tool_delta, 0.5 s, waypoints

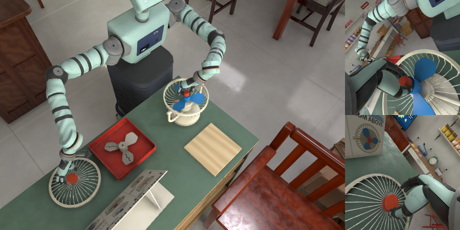R -443 1132 387, 0 100 0, -55 0 -83, 58, tips 12 4 105, 18 74 106, 3 75 106. L 76 1049 782, 0 100 0, 99 -1 17, 23, tips 13 -21 104, 18 -57 105, 4 -57 105. Base. Camera 1230, 1 85 53, 100 -1 0

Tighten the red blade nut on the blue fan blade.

R500500500500500500501t500500500i500500500m500500500 L500499499500501463507t500504500i500496500m500496500 B500500500
